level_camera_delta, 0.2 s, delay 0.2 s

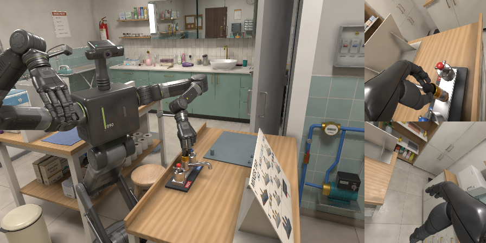R -367 238 698, 0 100 0, 72 0 -69, 96, tips 15 -12 123, 21 106 124, 4 106 125, -13 107 122, -28 104 102. L -10 564 1030, 1 100 -7, -34 7 94, 21, tips 15 -29 124, 24 -65 126, 6 -65 125, -10 -42 56, -22 -42 51. Base. Camera 703, -1 37 93, 100 4 0

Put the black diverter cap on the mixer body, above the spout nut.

R500500500 L500494500500500500512t500508500i500491500m500492500r500500503l500501503 B500500500
